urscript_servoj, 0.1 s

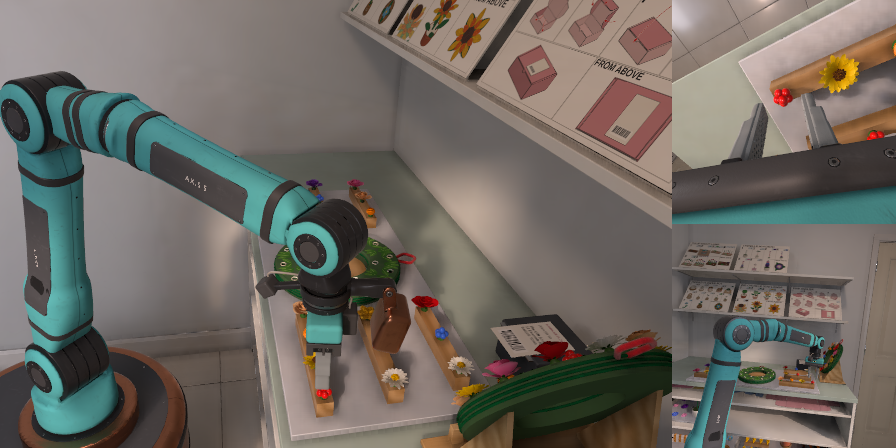R joints 30 6 95 0 78 -30, 633 -331 933, 0 0 -100, 0 100 0, 37. Base. Camera 629 -953 1499, 2 89 -46, 100 0 4
servoj([0.5250, 0.1112, 1.6635, -0.0005, 1.3609, -0.5247])
rq_move(169)
set_base([0.000, 0.000, 0.0000])

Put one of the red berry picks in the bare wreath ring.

servoj([0.5251, 0.1130, 1.6681, -0.0005, 1.3550, -0.5248])
